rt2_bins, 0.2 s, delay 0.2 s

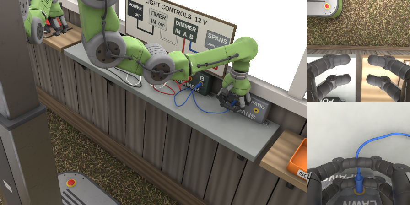R 506 -428 40, 8 0 -100, 0 100 0, 0, tips 18 -6 129, 18 3 129, -18 12 130, -18 -12 130. L 351 409 89, 0 0 -100, 0 100 0, 25, tips 18 21 131, 18 -21 131, -18 -21 131, -18 21 131. Base. Camera -415 -766 760, 63 48 -61, 64 -76 7

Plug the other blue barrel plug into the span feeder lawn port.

0 124 128 127 128 128 128 255 128 128 128 128 128 128 128 128 128 128 128 128 128 128 128 128 128 128 203 128 128 128 128 128 128 128 128 128 128 128 128 128 128 128
